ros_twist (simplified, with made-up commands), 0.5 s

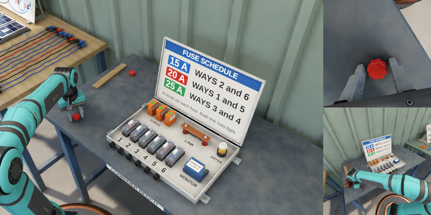R 463 119 8, 0 0 -100, -71 71 0, 42. Camera -330 -598 1032, 67 26 -70, 35 -94 -1

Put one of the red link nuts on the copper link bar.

twist: {linear: {x: 0.002, y: -0.001, z: 0.000}, angular: {x: 0.00, y: 0.00, z: 0.00}}
gripper: {position: 0.000}
